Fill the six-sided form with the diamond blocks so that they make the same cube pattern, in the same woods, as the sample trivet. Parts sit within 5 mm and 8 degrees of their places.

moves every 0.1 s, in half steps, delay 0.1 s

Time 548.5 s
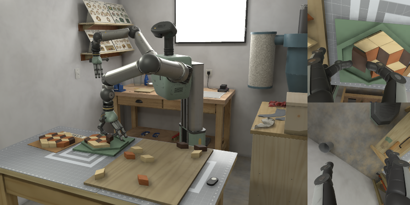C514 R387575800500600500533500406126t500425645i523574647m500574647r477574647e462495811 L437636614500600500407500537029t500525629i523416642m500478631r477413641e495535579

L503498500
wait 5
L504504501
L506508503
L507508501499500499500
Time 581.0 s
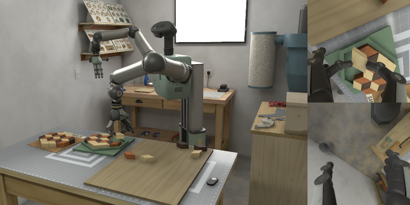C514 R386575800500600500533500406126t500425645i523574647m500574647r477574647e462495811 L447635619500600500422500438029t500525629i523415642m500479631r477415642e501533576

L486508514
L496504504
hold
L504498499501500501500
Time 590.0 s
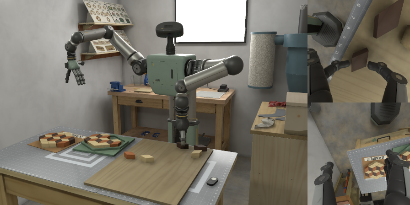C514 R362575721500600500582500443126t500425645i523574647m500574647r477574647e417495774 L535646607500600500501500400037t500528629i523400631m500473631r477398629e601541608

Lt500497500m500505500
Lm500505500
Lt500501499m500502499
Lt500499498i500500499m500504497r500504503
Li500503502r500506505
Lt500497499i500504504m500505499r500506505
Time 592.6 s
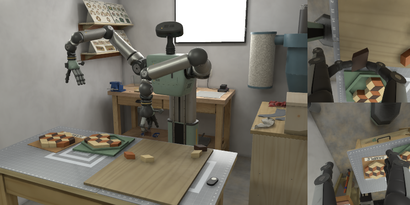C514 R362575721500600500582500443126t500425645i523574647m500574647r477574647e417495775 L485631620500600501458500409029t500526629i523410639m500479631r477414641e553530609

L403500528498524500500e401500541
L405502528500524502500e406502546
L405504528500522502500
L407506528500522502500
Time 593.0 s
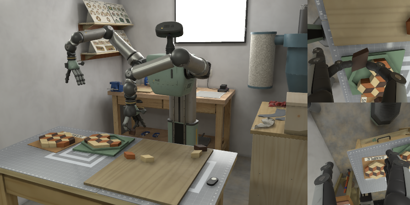C514 R362575721500600500582500443126t500425645i523574647m500574647r477574647e417495775 L463631626500600500443500418029t500526629i523410639m500479631r477414641e532530617

L411508525498522502500
L417510524498522502500
L431510522500522502500
L448508517500520500500
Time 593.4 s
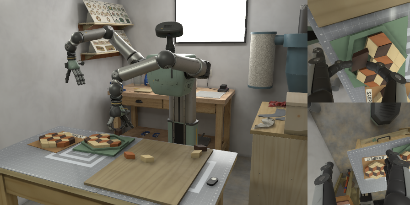C514 R362575721500600500582500443126t500425645i523574647m500574647r477574647e417495775 L443633631500600500430500429029t500526629i523410639m500479631r477414641e514534630

L469508509498514500500
L485506505498508502500
hold
hold
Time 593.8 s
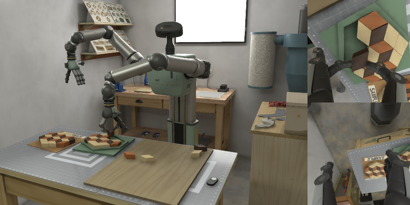C514 R362575721500600500582500443126t500425645i523574647m500574647r477574647e417495775 L434635634500600500422500437029t500526629i523410639m500479631r477414641e506537637

L504498501
hold
hold
hold
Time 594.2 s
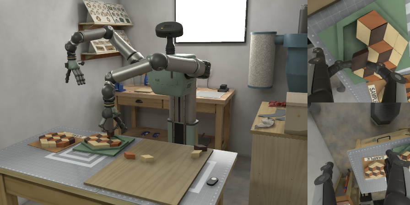C514 R362575721500600500582500443126t500425645i523574647m500574647r477574647e417495775 L434636634499600500422500437029t500526629i523410639m500479631r477414641e506537637

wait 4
L504498499
hold
hold
hold
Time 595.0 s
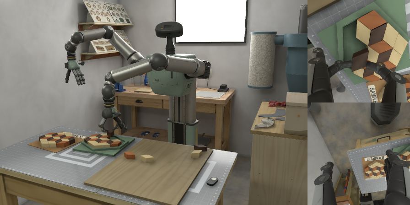C514 R362575721500600500582500443126t500425645i523574647m500574647r477574647e417495775 L434636633499600500422499437029t500526629i523410639m500479631r477414641e506537637

L506508501502502500500
L506516501
L504518499500502500500
L502516500
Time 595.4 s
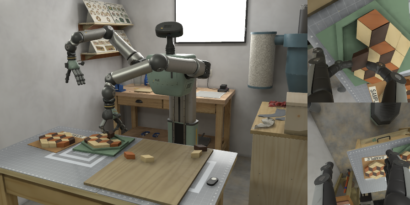C514 R362575721500600500582500443126t500425645i523574647m500574647r477574647e417495775 L435638633500600501422500438029t500526629i523410639m500479631r477414641e506539637

L500520500
L497520496
L499518496
L502514500
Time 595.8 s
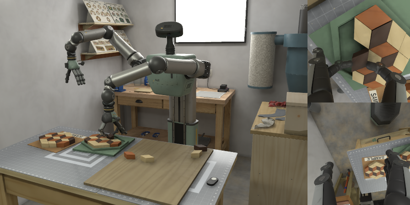C514 R362575721500600500582500443126t500425645i523574647m500574647r477574647e417495775 L434642633500600501421500438029t500526629i523410639m500479631r477414641e505542638

L504508501
L504504501
hold
hold
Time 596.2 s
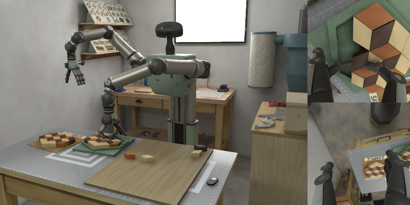C514 R362575721500600500582500443126t500425645i523574647m500574647r477574647e417495775 L434645633500600500421500438029t500526629i523410639m500479631r477414641e504543638

L502498500t500497499m500504499
Lt500499500i500499500m500501500
Lt500501500m500499500
L504494501
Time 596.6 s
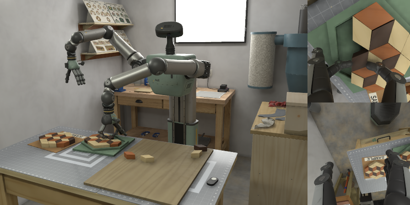C514 R362575721500600500582500443126t500425645i523574647m500574647r477574647e417495775 L433644633500600500421500438029t500525629i523410639m500478631r477414641e504544638

L506486499t500502500i500500501m500499500
L507476495t500503500i500496498m500496500r500495497
L515470483500504500500t500506500i500493494m500493500r500489493
L525468467500506500500t500505500i500493495r500489492
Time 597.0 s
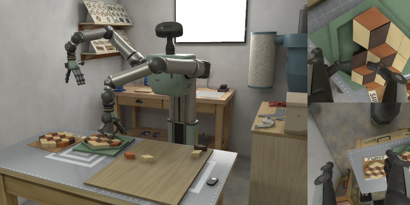C514 R362575721500600500582500443126t500425645i523574647m500574647r477574647e417495775 L434641632500600500421500439034t500527629i523408638m500476631r477411640e505542638

L535470445500506500500t500503500i500492493r500491493
L545476430502508500500i500494495r500493494
L551484418502508500500
L551488416500508500500i500497498r500497497
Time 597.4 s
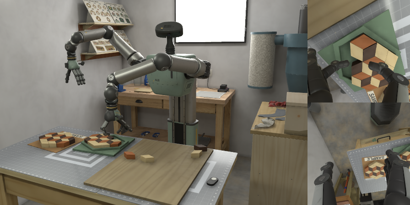C514 R362575721500600500582500443126t500425645i523574647m500574647r477574647e417495775 L441636619500600501418500443043t500531629i523400631m500471631r477400631e511537632

L553494414500508500500r500498498
L553496414500508500500
L553500414498506498500
L551504416498506500500e518526477
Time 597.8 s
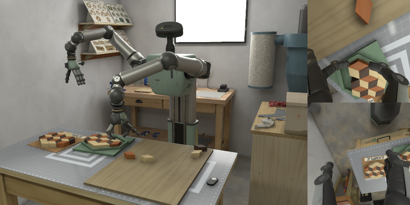C514 R362575721500600500582500443126t500425645i523574647m500574647r477574647e417495775 L452635600500600501414501448043t500531629i523397629m500471631r477398629e519535625

L549510419500508500500e516538477
L550516425500508500500e511540482
L540516438500506500500e503532491
L531514454500506500500e497526496
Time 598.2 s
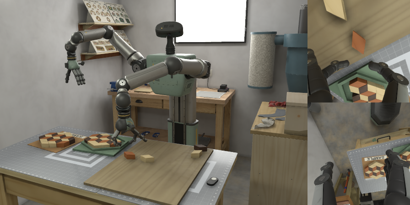C514 R362575721500600500582500443126t500425645i523574647m500574647r477574647e417495775 L462638582500600501412500453043t500531629i523397629m500471631r477398629e524541620

L520512474
L514508486498502500500
L509504494
hold
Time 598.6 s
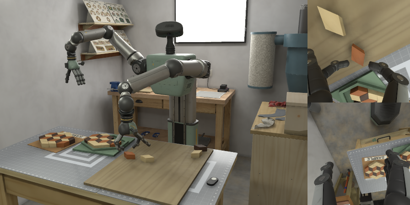C514 R362575721500600500582500443126t500425645i523574647m500574647r477574647e417495775 L465640577500600501410500456043t500531629i523397629m500471631r477398629e525544618

L504500501
hold
hold
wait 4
L507510505
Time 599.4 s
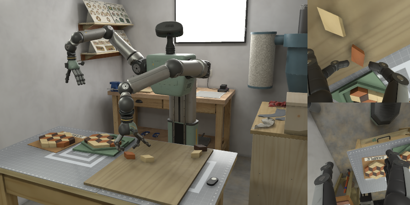C514 R362575721500600500582500443126t500425645i523574647m500574647r477574647e417495775 L465640577500600500410500455043t500531629i523397629m500471631r477398629e525544618

L509522505500502500500e496528499
L509526505
L507522503t500497500m500502499
L502512502t500494500m500506499
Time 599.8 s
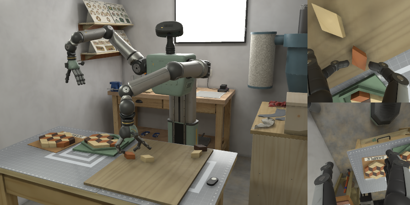C514 R362575721500600500582500443126t500425645i523574647m500574647r477574647e417495775 L466645577500600501410500456043t500531629i523397629m500471631r477398629e525548617

L502504502t500494500m500505500
Lm500505500
Lt500497500m500505500
Lt500498500m500505500
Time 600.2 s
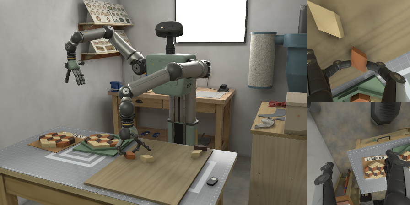C514 R362575721500600500582500443126t500425645i523574647m500574647r477574647e416495775 L465646577500600500410500456031t500526629i523397629m500477631r477398629e525549618

Lt500501499m500501499
Lt500499499i500503502m500504498r500504503
Li500506505r500506505
L504500501t500497499i500506505m500505499r500506505
Li500506505r500506505
Li500506505r500506505
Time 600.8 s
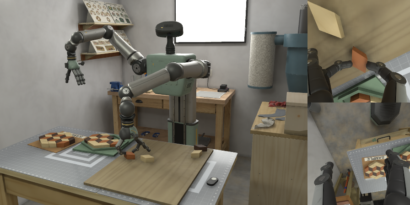C514 R362575721500600500582500443126t500425645i523574647m500574647r477574647e416495775 L466646577500600500410500456030t500526629i523403634m500478630r477403634e525549618

L504496501i500507505r500507505
L504490501i500504503r500507504
L504476501
L505460503t500496498i500501500m500505498r500505503
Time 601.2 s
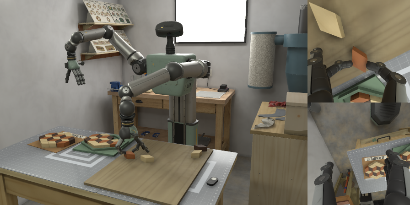C514 R362575721500600500582500443126t500425645i523574647m500574647r477574647e416495775 L466645577500600500410500456030t500526629i523409639m500479631r477412640e525548618

L501452508498496500500
L500454514500488500500
L495464521500478500500t500497499i500504502
L490476534500470500500
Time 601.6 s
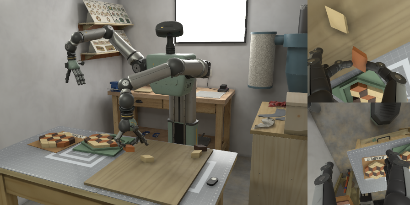C514 R362575721500600500582500443126t500425645i523574647m500574647r477574647e417495775 L465635579500600500413500451029t500526629i523411639m500479631r477415642e527543617

L484486547500466500500
L481488554500464500500
L480490560500464500500e488492510
L478492561500464500500e488490512
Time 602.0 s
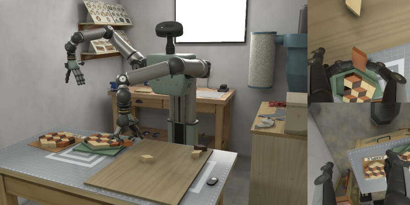C514 R362575721500600500582500443126t500425645i523574647m500574647r477574647e416495775 L460633589500600500429500430029t500526629i523414641m500479631r477415642e527541617

L478494561500466500500e482490515
L478496561500466500500e480492515
L478498561500464500500e480496515
L479500558500464502500e477492518
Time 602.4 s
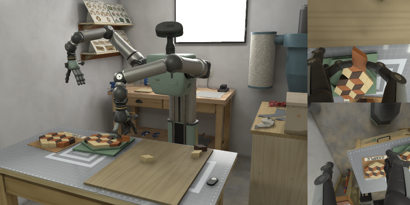C514 R362575721500600500582500443126t500425645i523574647m500574647r477574647e417495775 L455632602500600499449500414029t500526629i523414641m500479631r477415642e525538620

L480502560500466500500
L479500558500466500500
L478502561502464502500e475504518
L477506559500464502500e475502520
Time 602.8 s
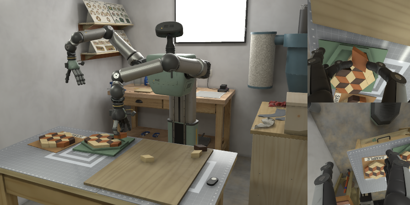C514 R362575721500600500582500443126t500425645i523574647m500574647r477574647e417495775 L449632615500600500474500404029t500526629i523414641m500479631r477415642e521538623

L479508556500464500500e473512521
L483510554500466500500e475510520
L485510543500468502500e477502520
L489510532500470502500e482506515
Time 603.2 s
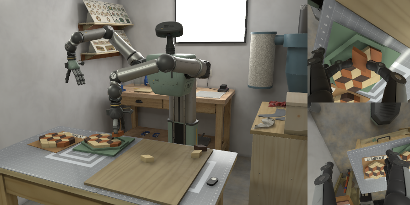C514 R362575721500600500582500443126t500425645i523574647m500574647r477574647e417495775 L444635626500600500500500400029t500526629i523414641m500479631r477415642e516538627

L495508521500478500500
L500506512500488500500
L501502506
hold
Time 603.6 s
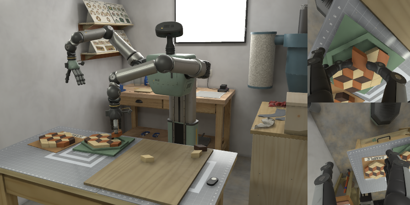C514 R362575721500600500582500443126t500425645i523574647m500574647r477574647e417495775 L443636630500600500514500401029t500526629i523414641m500479631r477415642e513539629

hold
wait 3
L502502500
L500506500502498502500
L500506500
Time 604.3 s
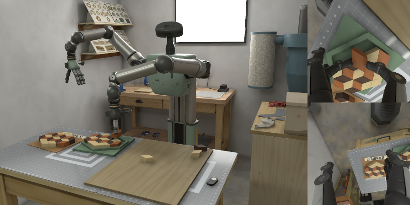C514 R362575721500600500582500443126t500425645i523574647m500574647r477574647e417495775 L442637630500600500514500401029t500526629i523414641m500479631r477415642e513540629

L502504500
L502506500
L502512502
L500514498
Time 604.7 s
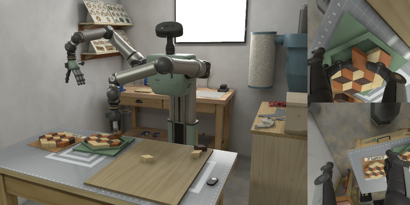C514 R362575721500600500582500443126t500425645i523574647m500574647r477574647e417495775 L442639630500600501515501401029t500526629i523414641m500479631r477415642e513541629

L497514494
L499514496
L502516500
L502512500
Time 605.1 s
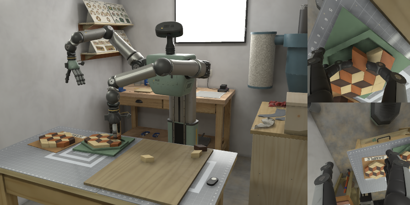C514 R362575721500600500582500443126t500425645i523574647m500574647r477574647e417495775 L441643629500600501515501401029t500526629i523414641m500479631r477415642e512544629

L502506502
L502502502
L502502502
hold
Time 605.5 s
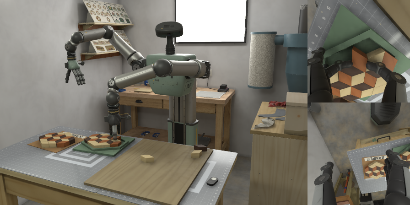C514 R362575721500600500582500443126t500425645i523574647m500574647r477574647e417495775 L441644629500600501515501401029t500526629i523414641m500479631r477415642e511545630

hold
Lt500498499i500501501m500504498
Lt500499500i500501500m500501500
L502498500t500501500i500500499m500499500
L502494500i500499500
L506486499t500502500m500498500
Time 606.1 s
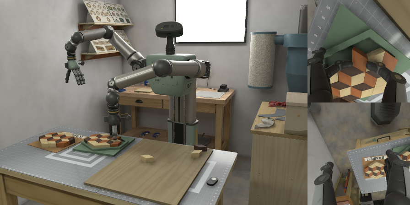C514 R362575721500600500582500443126t500425645i523574647m500574647r477574647e417495775 L441644629500600501515501401030t500526629i523416641m500479631r477415642e511545630

L510476496t500504500i500492496m500495500r500492495
L520470485t500506500i500489492m500493500r500487492
L531466466t500504500r500487491
L544470448i500492493r500490492
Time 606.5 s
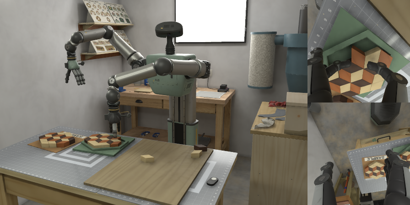C514 R362575721500600500582500443126t500425645i523574647m500574647r477574647e417495775 L442640628500600501515501401037t500529629i523408638m500474631r477409638e513543628

L555476432500498500500i500493495r500494495
L564482422i500495496r500496496
L567488418e549486467
L567492418i500499499e548486472
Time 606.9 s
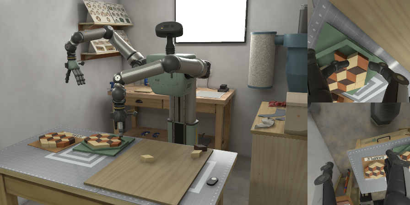C514 R362575721500600500582500443126t500425645i523574647m500574647r477574647e417495775 L453635614499600501515501401043t500531629i523399630m500471631r477399630e524539620

L568494420r500499499
L568498420
L567500418
L567502416498498500500
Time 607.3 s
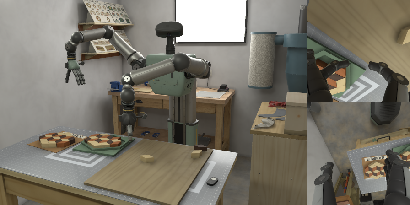C514 R362575721500600500582500443126t500425645i523574647m500574647r477574647e417495775 L466634596500600501515501401043t500531629i523398629m500471631r477398629e535536614

L567506416
L564510422
L559514429
L549516443
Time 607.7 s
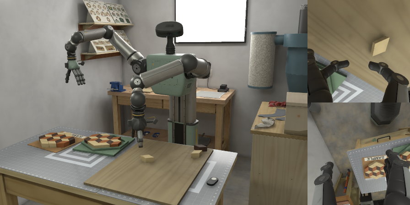C514 R362575721500600500582500443126t500425645i523574647m500574647r477574647e417495775 L480636578499600500516500401043t500531629i523398629m500471631r477398629e544538610

L539516455500498498500
L524512474
L514508486
L507504495
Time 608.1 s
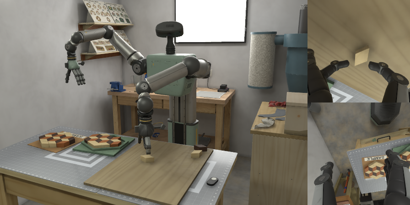C514 R362575721500600500582500443126t500425645i523574647m500574647r477574647e417495775 L488639567500600501517500401043t500531629i523398629m500471631r477398629e546541608

hold
hold
hold
hold
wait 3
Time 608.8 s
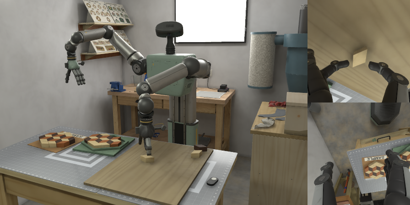C514 R362575721500600500582500443126t500425645i523574647m500574647r477574647e417495775 L489640566500600500517500401043t500531629i523398629m500471631r477398629e546541608

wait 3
L500512500
L498526498500502500500
L498528500
L502520500t500497500m500502500
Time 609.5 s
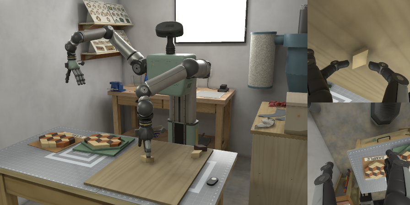C514 R362575721500600500582500443126t500425645i523574647m500574647r477574647e417495775 L488644566500600500516500401043t500531629i523398629m500471631r477398629e545543609

L504512499t500494500m500505500
L504506501t500494500m500505500
Lm500505500
Lt500497500m500505500
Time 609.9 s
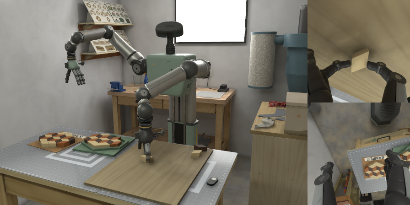C514 R362575721500600500582500443126t500425645i523574647m500574647r477574647e417495775 L488646566500600500516500401034t500527629i523398629m500475631r477398629e544545609

Lt500502500m500505500
Lt500501499i500501501m500503498r500501501
Lt500499498i500505504m500504497r500503503
Li500506505m500503498r500505504
Lt500496499i500506505m500503499r500506505
